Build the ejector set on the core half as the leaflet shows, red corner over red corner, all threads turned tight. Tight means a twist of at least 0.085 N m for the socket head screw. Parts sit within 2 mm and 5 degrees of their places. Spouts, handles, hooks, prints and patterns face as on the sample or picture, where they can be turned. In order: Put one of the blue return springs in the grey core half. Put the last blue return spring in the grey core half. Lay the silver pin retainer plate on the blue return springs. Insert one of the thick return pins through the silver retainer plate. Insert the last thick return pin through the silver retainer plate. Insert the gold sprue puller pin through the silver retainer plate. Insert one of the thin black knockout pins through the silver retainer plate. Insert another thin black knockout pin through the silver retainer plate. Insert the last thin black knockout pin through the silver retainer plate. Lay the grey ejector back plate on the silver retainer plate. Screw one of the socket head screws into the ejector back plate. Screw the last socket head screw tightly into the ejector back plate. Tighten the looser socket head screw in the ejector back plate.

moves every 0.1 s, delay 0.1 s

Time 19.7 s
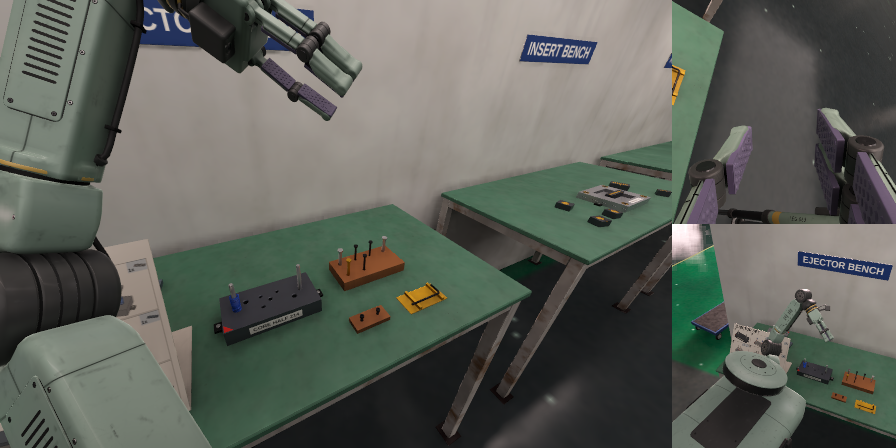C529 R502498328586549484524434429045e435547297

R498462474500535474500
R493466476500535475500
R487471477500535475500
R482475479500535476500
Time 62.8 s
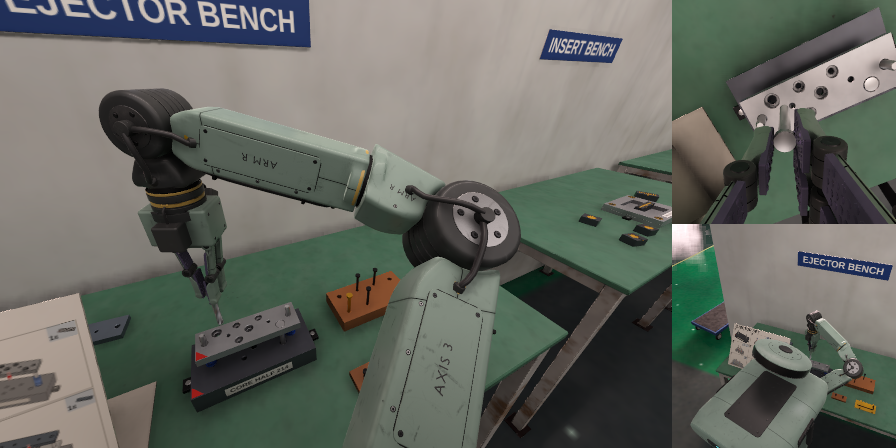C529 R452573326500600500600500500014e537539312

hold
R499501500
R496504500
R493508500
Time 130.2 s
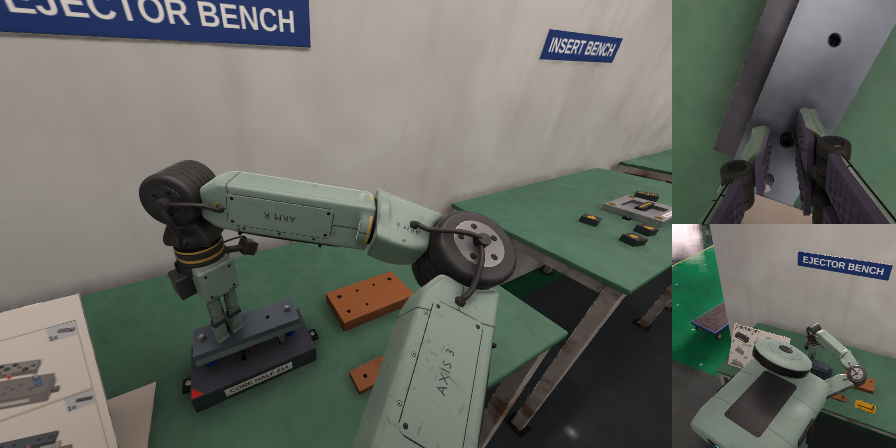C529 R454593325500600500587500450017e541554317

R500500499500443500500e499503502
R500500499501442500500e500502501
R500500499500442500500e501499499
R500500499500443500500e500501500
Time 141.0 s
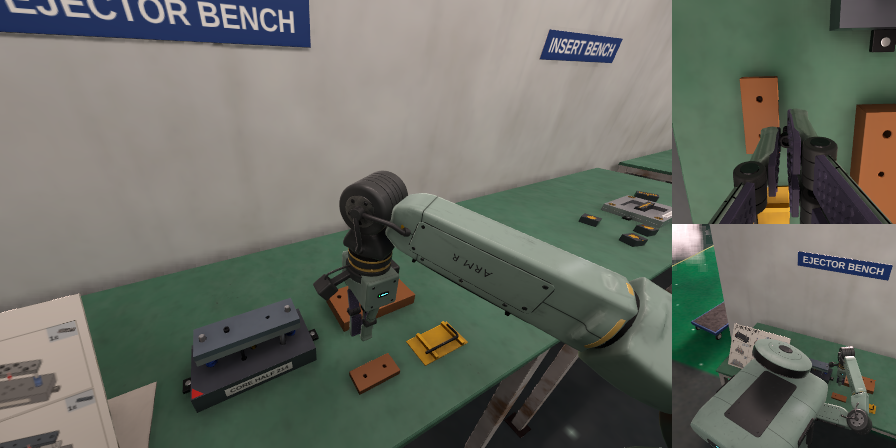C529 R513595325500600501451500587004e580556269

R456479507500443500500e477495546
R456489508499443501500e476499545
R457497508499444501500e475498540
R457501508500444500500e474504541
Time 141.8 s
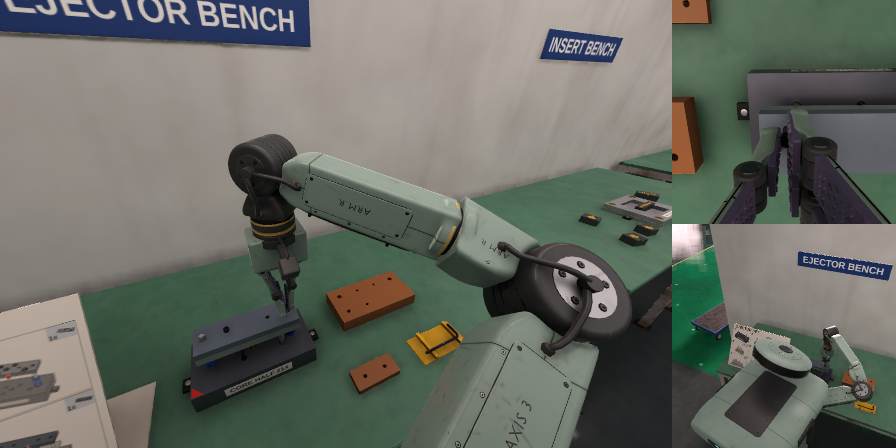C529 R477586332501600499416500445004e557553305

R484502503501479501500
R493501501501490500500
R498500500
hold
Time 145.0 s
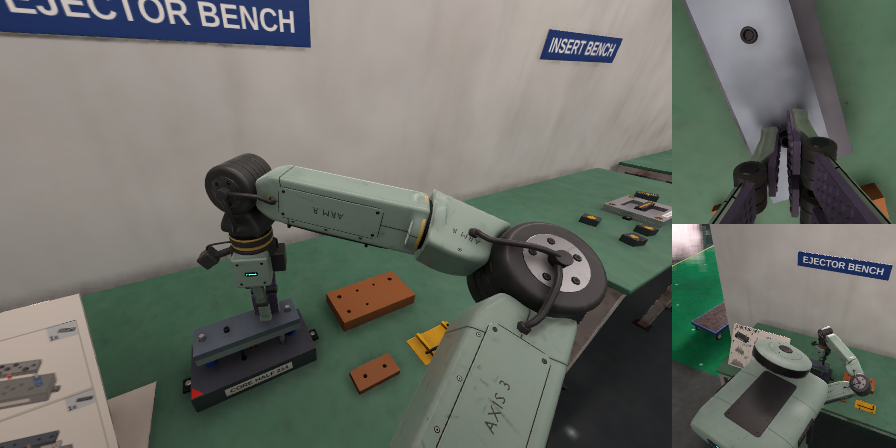C529 R471593332500600500499500600004e555547303

R500501501500558500500e499501501
R500501501500558500500e499499500
R500501501500558500500e499499500
R500501501500560499500e499501502
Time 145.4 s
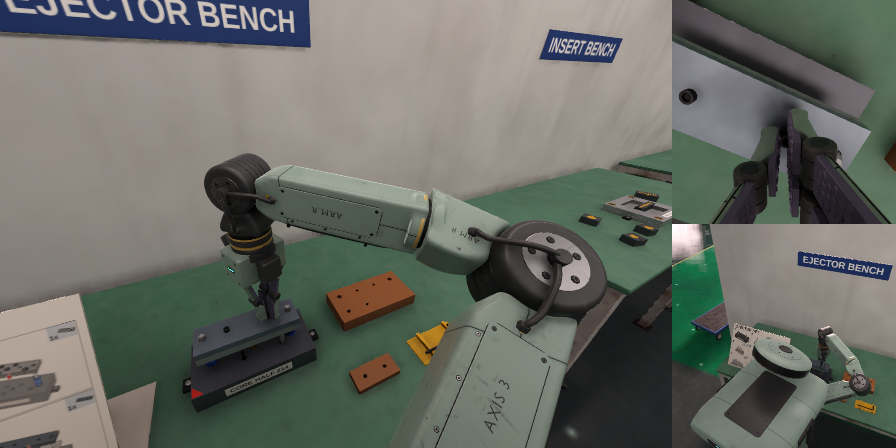C529 R470593332500600500579500561004e555547303

R500501501500559499500e499499501
R500501501500558500500e500500500
R501501501500558500500e500503502
R501501501500558500500e500500500
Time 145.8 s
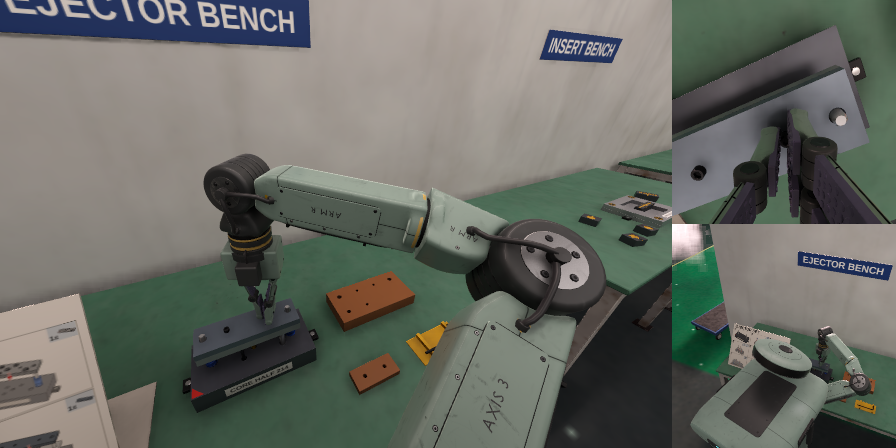C529 R470593333500600500598500482004e555547304

R501501501500558500500e500500500
R501501501500558500500e500504502
R501501501499553500500e500502501
R501501501499548500511
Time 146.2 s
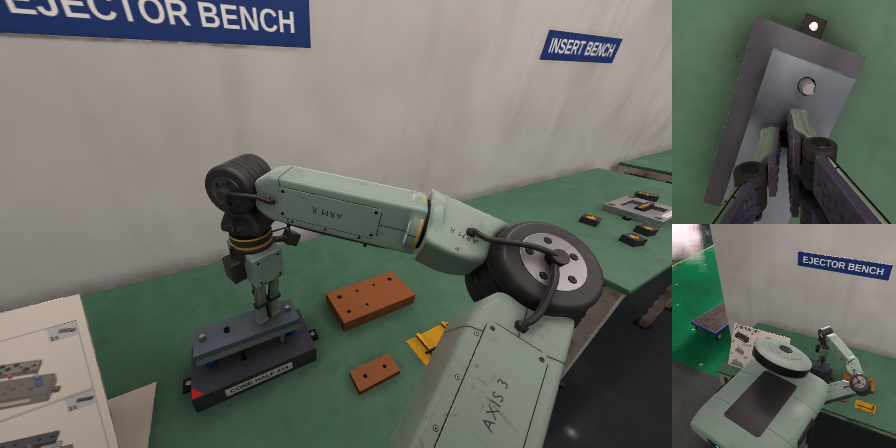C529 R470593333500600500555500417004e555548304

R501501500500529500500
R501501500500512499500
hold
hold
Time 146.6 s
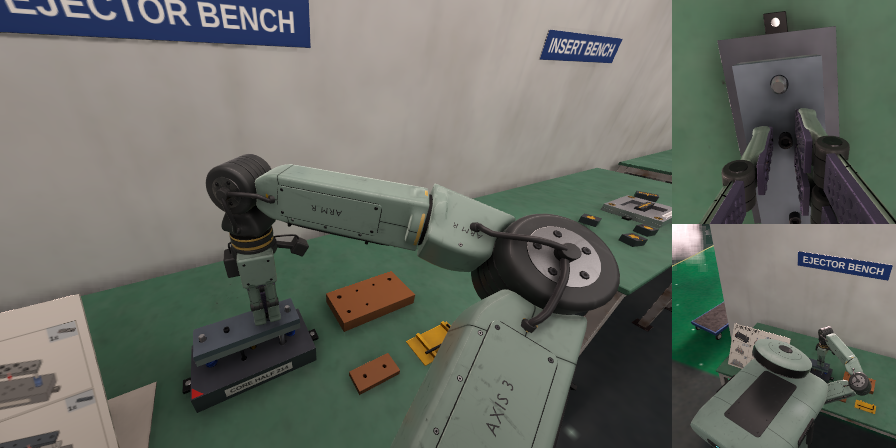C529 R471593333500600500532500405017e554544301

hold
R499500500500497500500
R499500500500482500500e501513508
R499500500500464500500
R499500500500451500500
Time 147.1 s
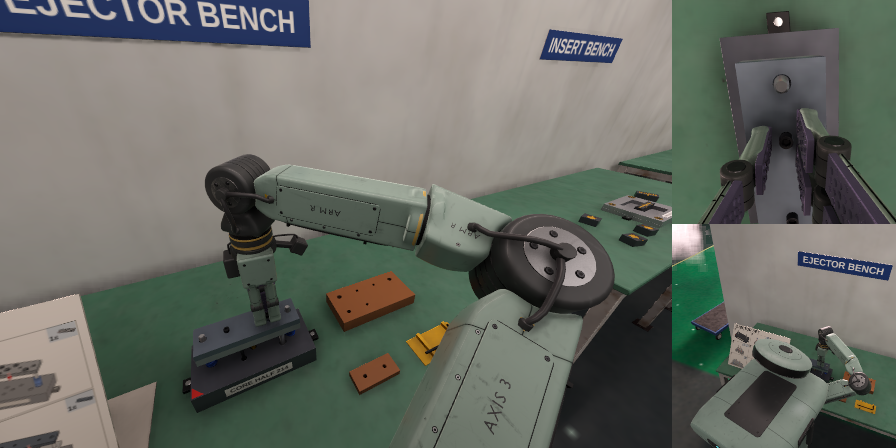C529 R471593333500600500547500412017e554549304

R499500500500446500500
R500500499500443500500e499514508
R500500499500442500500e500508504
R500500499500442500500e500500500
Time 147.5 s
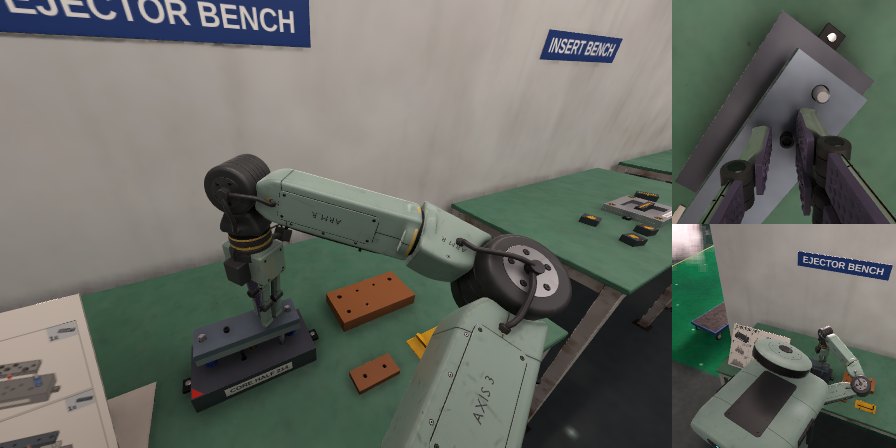C529 R470593333500600500591500460017e554555308

R500500499500442500500e501499499
R500500499500442500500e501502500
R501500499500442500500e501500499
R500500500500443500500e501502500
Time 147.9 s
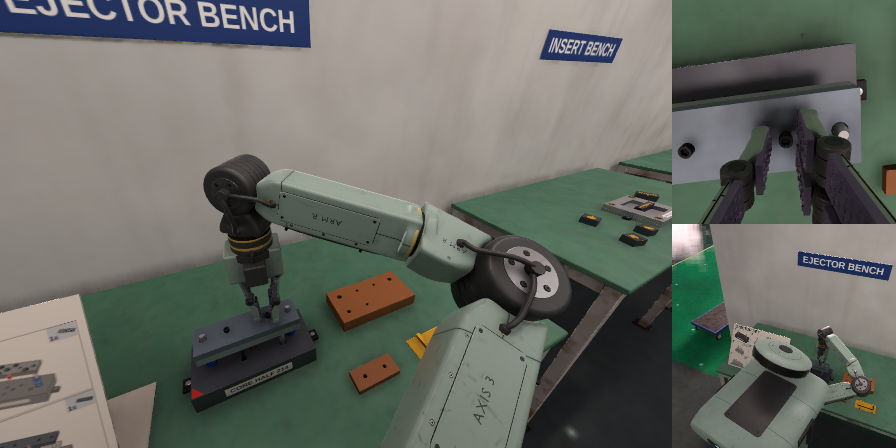C529 R470593332500600500588500548017e554555308

R501500500500443500500e500500500
R501500499500443500500e501500499
R501500499500442500500e501502500
R501500500500442500500e501500499
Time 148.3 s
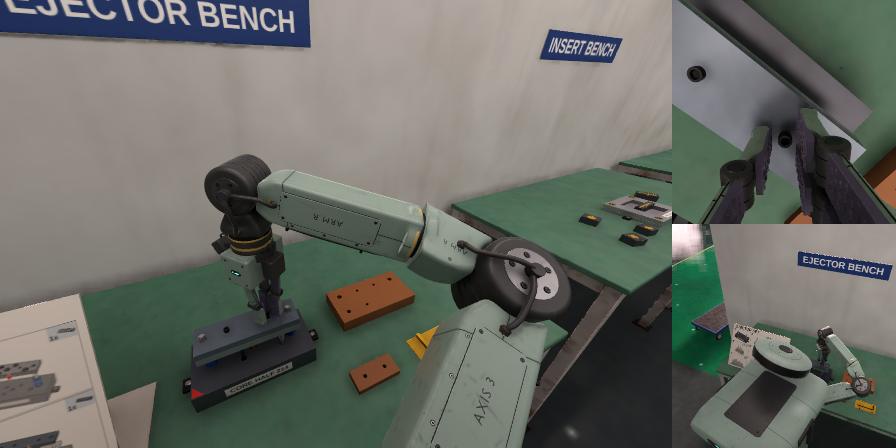C529 R471593332500600500525500597017e555556308

R500500501500443500500e500496498
R501500500500443500500e501499499
R501500500500443500500e501500499
R501500501500443500500e500503501
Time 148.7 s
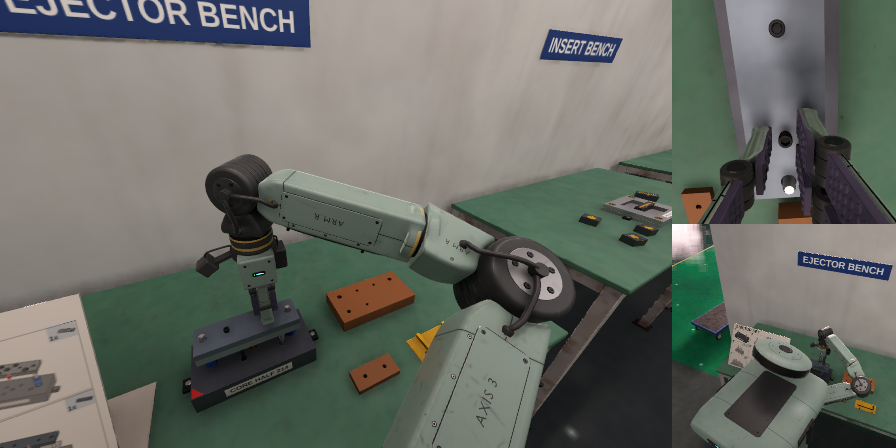C529 R471593332500600500448500585017e555556308

R500500501500441500500e500500500
R500499500500442500500e500499500
R500500500500443500500e499501501
R500500501500443500500e499500500
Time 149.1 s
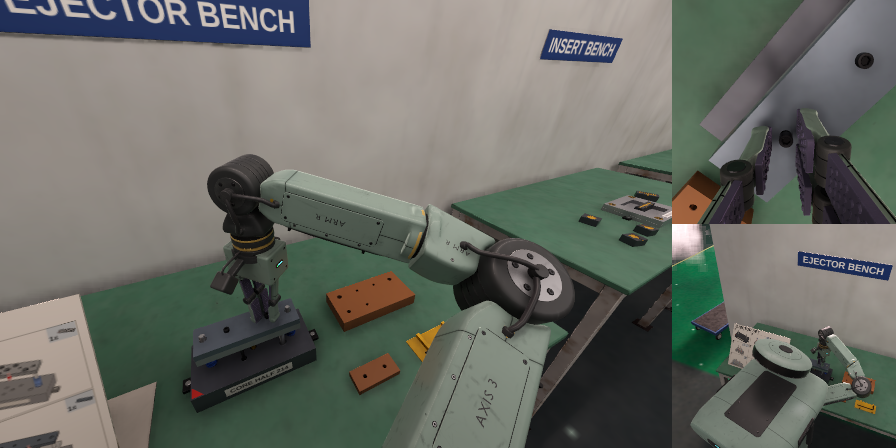C529 R471593332500600500402500519017e555556308

R500500502500443500500e498502502
R500499501500448500500e500499500
R500500500500452500490e499504503
R500500500500466500500
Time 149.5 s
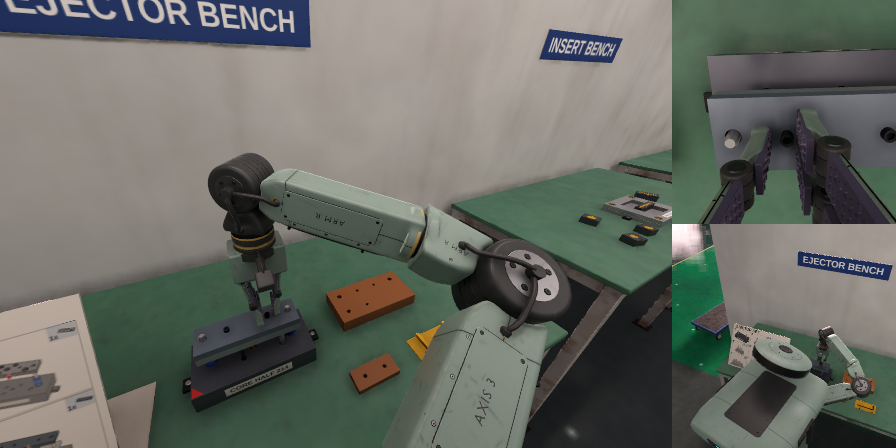C529 R471593333500600500416500445017e555556308

R500500500500479500500
R500500500500490500500
hold
hold
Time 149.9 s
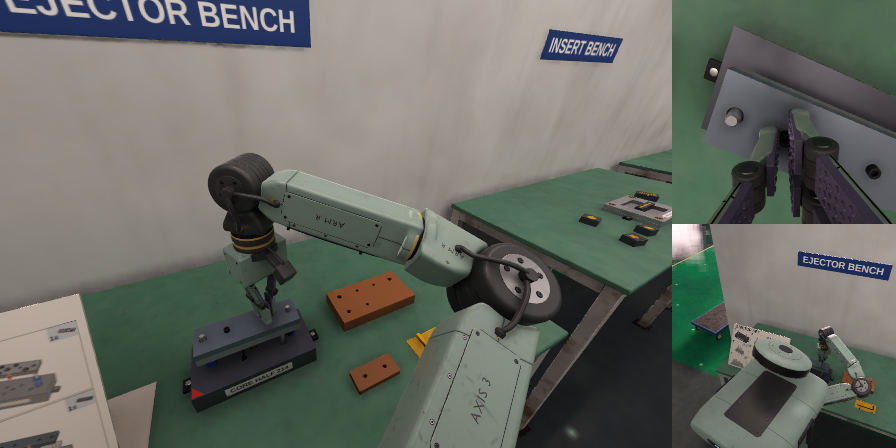C529 R471593333499600500434499425006e554559310

hold
hold
R501501500500519500500
R501501500500538500500
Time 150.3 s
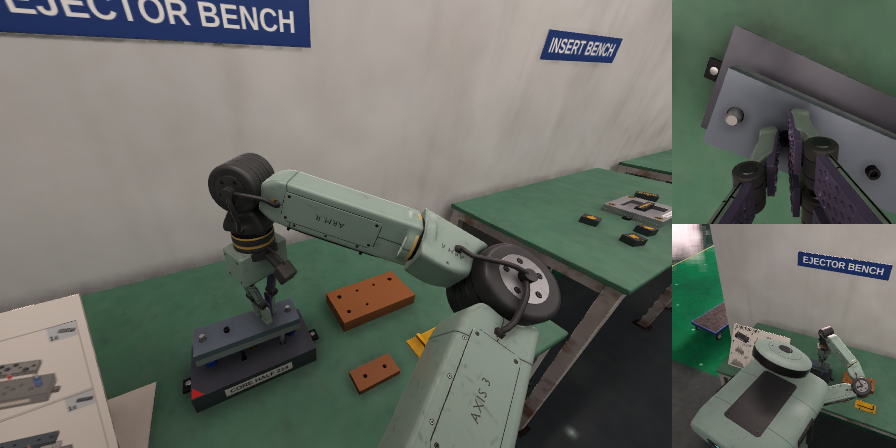C529 R471593333499600500428499430005e555558309

R501501500500551499500e503473484
R501501499500557499500
R501501499500560499500e501478487
R501501499500560500500e500490494
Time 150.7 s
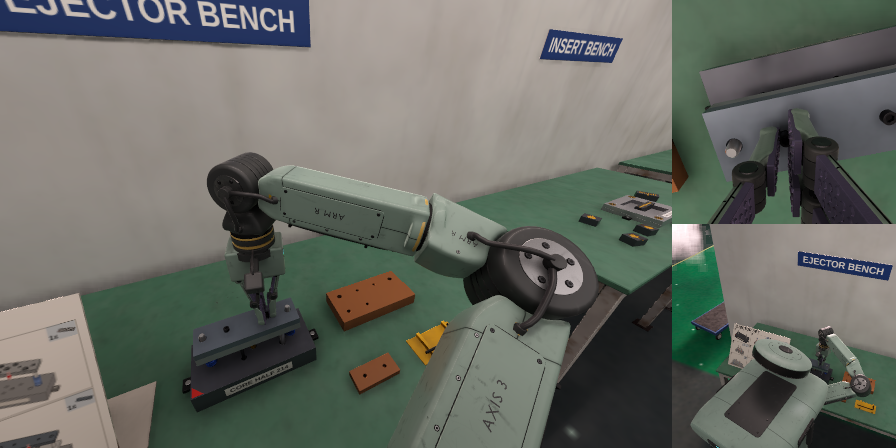C529 R471593333500600500400500498005e555548303

R500501499500560500500e500498499
R500501499500559500500e500500500
R500501500500559500500e500500500
R500501500500559500500e499499500
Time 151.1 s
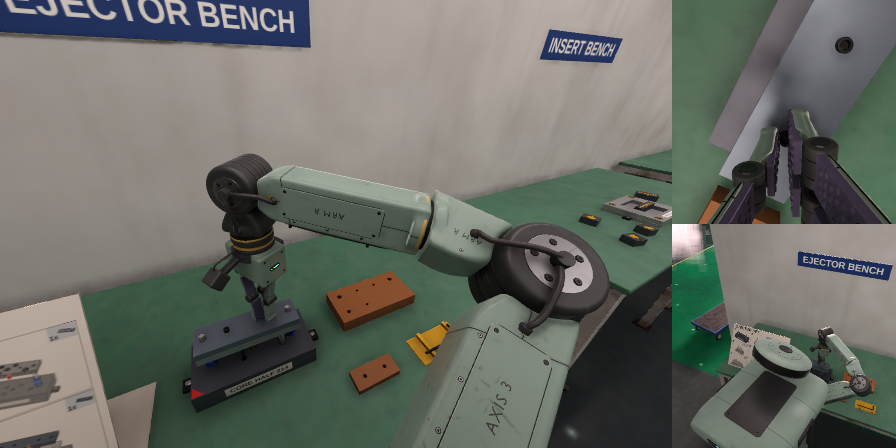C529 R471593332499600500433499574005e555547303

R500501500500558500500e499499500
R500501500500559500500e499499500
R500501500500558500500e499500501
R500501500499559500500e499500501
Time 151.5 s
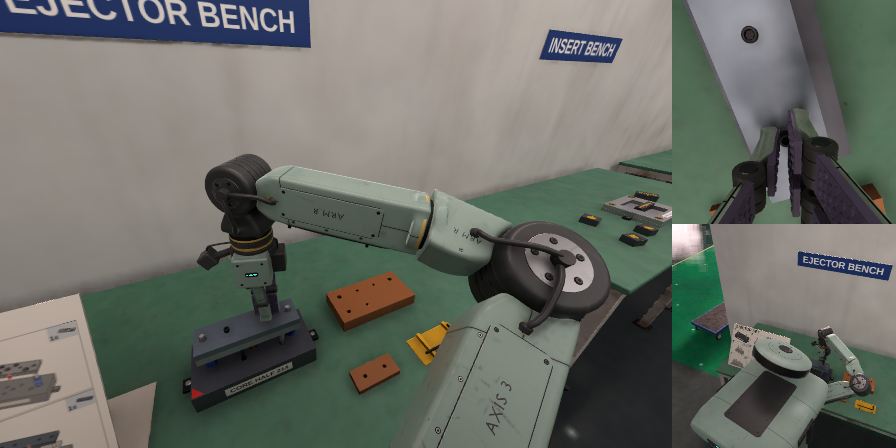C529 R471593332500600501509499600005e555547303

R500501500499559500500e499499500
R500501501500558500500e499500501
R500501501500558499500e499500501
R500501501500559499500e499500501
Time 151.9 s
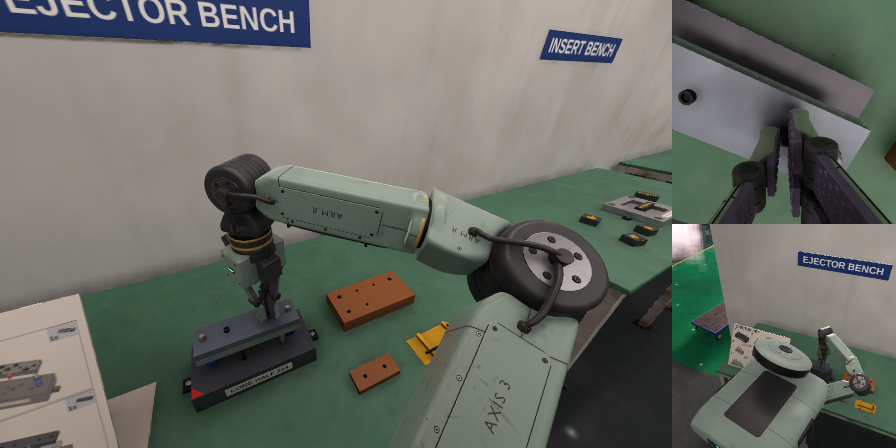C529 R470593332500600500572500569005e555547303

R500501501500559500500e499501501
R500501501500558500500e500501501
R500501501500559500500e500500500
R501501501500560500500e500500500
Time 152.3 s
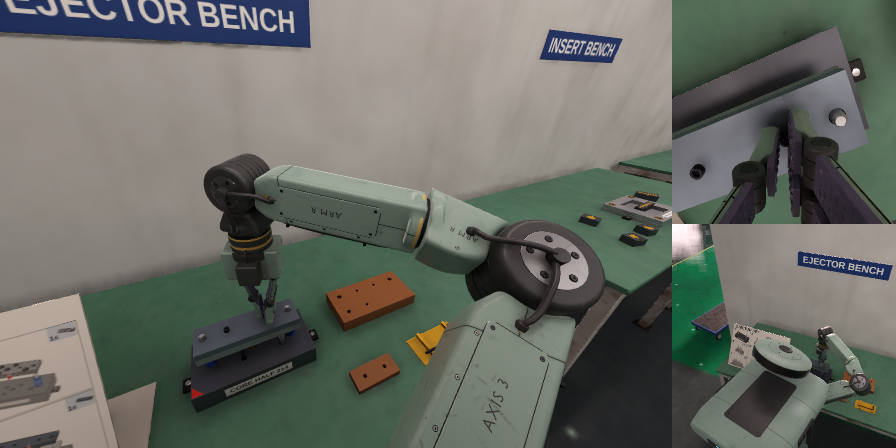C529 R470593333500600500599500483005e554547303

R501501501500560500500e500501500
R501501501500558500500e500500500
R501501501500554500500e500503502
R501501501500548500511
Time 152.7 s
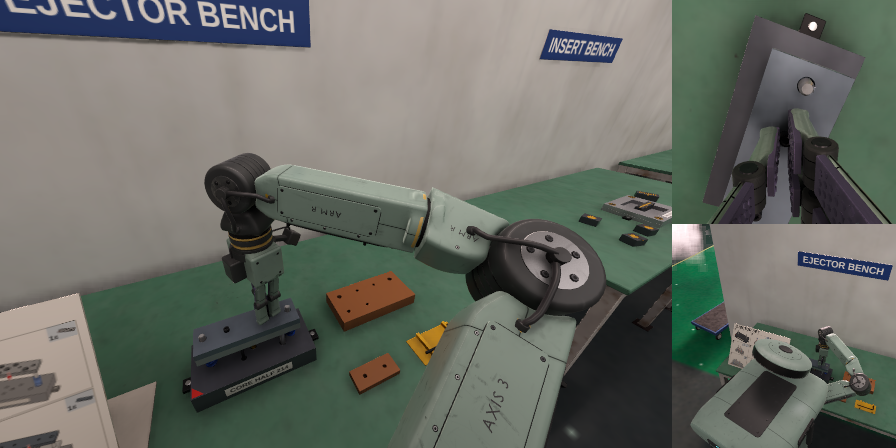C529 R471593333500600500556500417005e555547303

R501501501500530500500e500495496
hold
hold
R499500500500497500500
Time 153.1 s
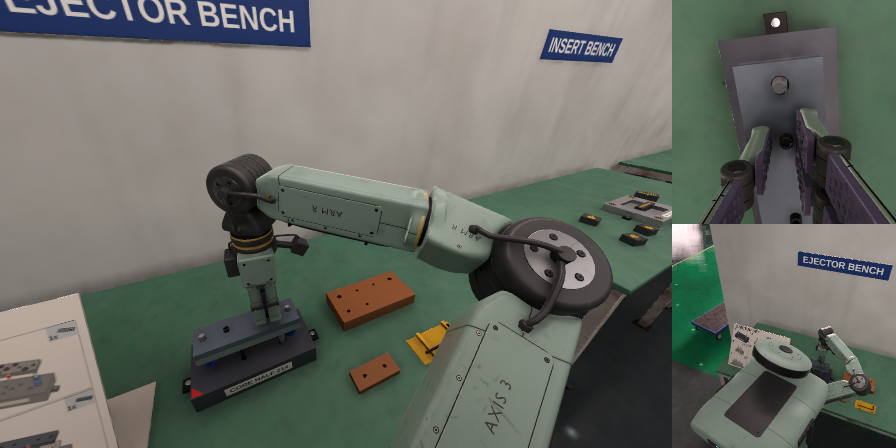C529 R471593333500600500532500405017e555546302

R499500499500482500500
R499500499500464500500
R500500500500451500500
R499500500500445500500
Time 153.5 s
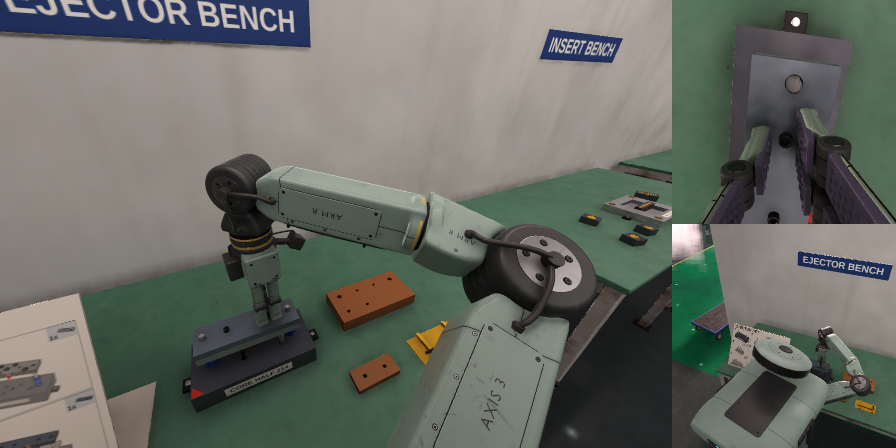C529 R471593333500600500568500427017e555551306

R499500499500443500500e498516510
R499500499500442500500e499508505
R501500499500442500500e499501501
R500500499500443500500e501499499
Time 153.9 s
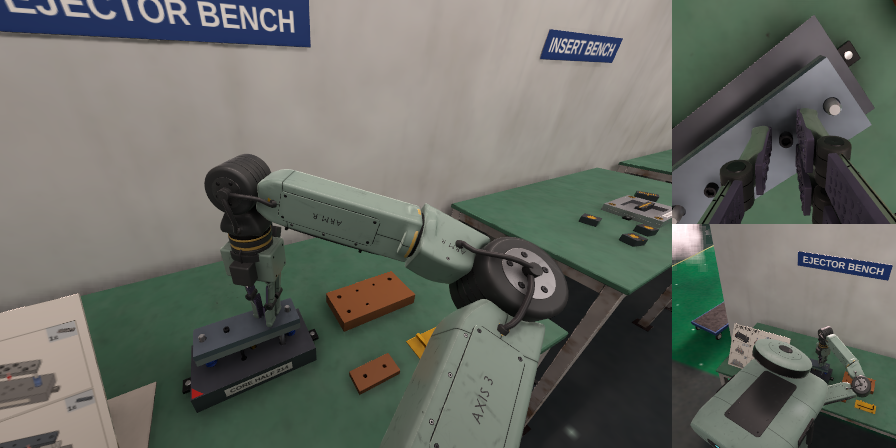C529 R470593333500600500599500490017e554556309

R500500499500443500500e501497498
R500500499500442500500e501497498
R501500500500442500500e501497498
R501500500500443500500e501502500
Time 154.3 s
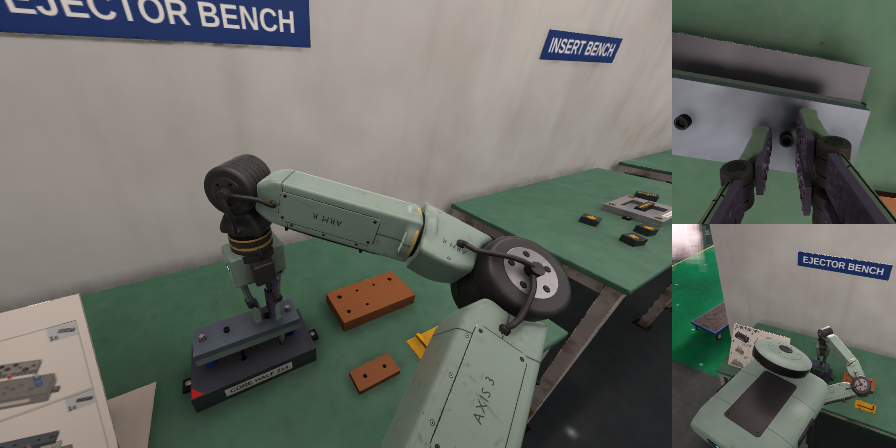C529 R470593332500600500570500572017e554555308

R501500500500442500500e501500499
R501500499500442500500e501502500
R501500500500443500500e501501500
R501500500500442500500e502501499
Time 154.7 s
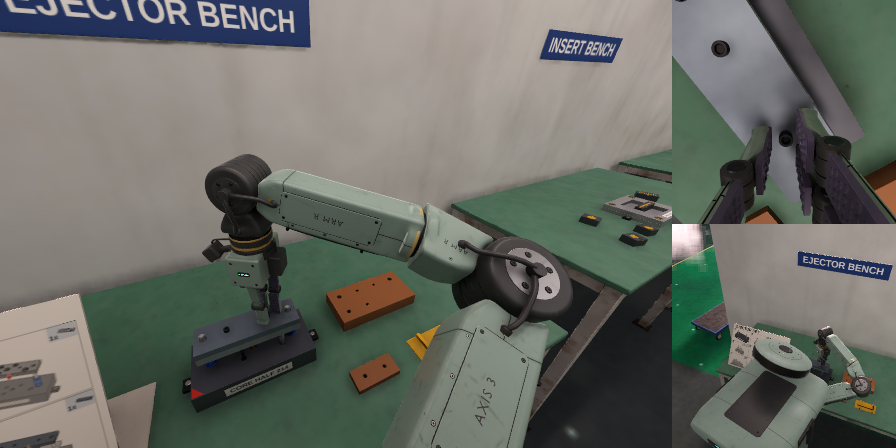C529 R471593332500600500496500600017e555556308

R500500500500442500500e501502500
R500500500500442500500e501499499
R500500501500442500500e501502501
R501500501500442500500e501501500
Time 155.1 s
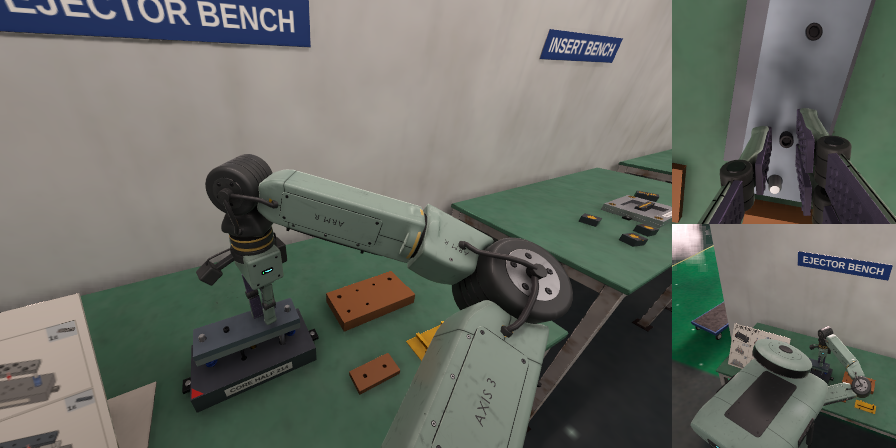C529 R471593332500600500424500565017e555556308

R501500501500442500500e502497497
R500500501500443500500e501498498
R500500501500442500500e500500500
R500500501500444500500e500500500
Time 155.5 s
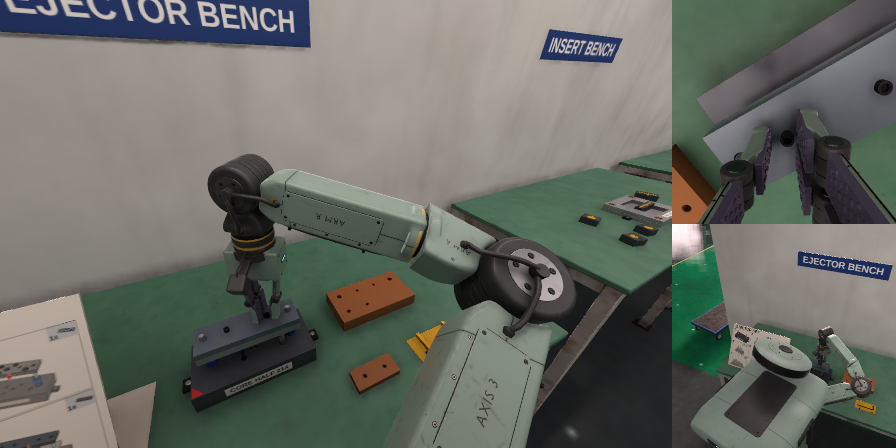C529 R471593333500600500401500488017e555556308

R500500501500448500500e499500501
R500500500500453500490
R499500500500465500500
R499501500500479500500
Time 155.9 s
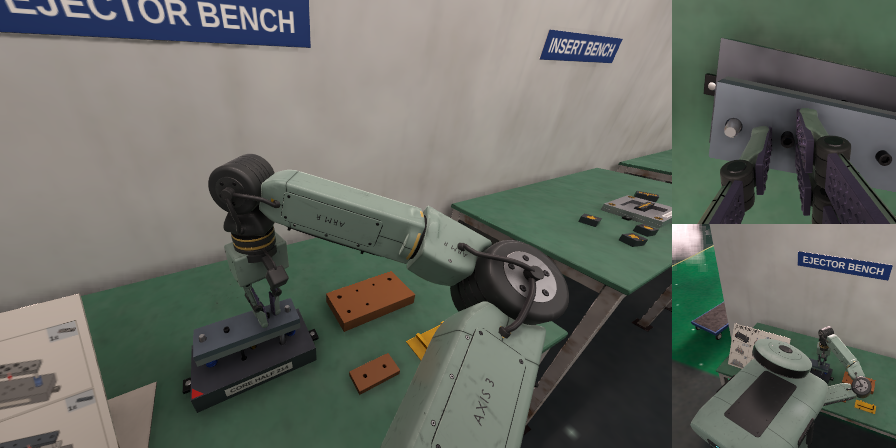C529 R471593333500600500428499431012e554559309

R500500500500491500500
hold
hold
hold
